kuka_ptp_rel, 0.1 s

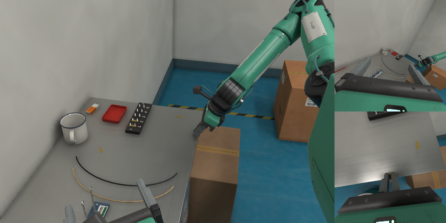R joints 43 104 -79 135 -141 42 70, 377 -484 15, 47 -8 -88, -19 -98 -1, 8. L joints 43 34 -22 120 -95 58 -6, 566 80 329, 36 -91 -19, -91 -39 12, 110. Torso joints 584. Camera 457 423 759, 2 -81 -59, -100 -3 0

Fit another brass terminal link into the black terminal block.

R: PTP_REL {A1 0.00, A2 -0.02, A3 0.04, A4 -0.09, A5 0.13, A6 -0.05, A7 -0.09}
R: GRIP(22.7)
